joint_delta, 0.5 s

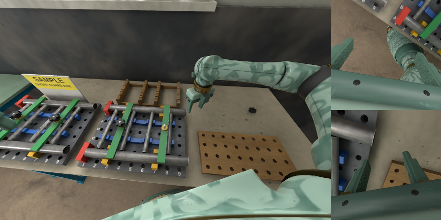R joints 89 55 -89 114 116 -104 81, 440 -248 116, 1 1 -100, 17 -99 -1, 58. L joints 169 66 -141 123 -97 114 -172, 348 332 327, 0 -1 -100, 0 -100 1, 110. Torso joints 335. Base. Head -15 51. Camera 141 -20 524, 61 -16 -77, -26 -97 0

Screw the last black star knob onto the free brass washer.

R425676559439480534050500 L500499500500500500500500 B500500500
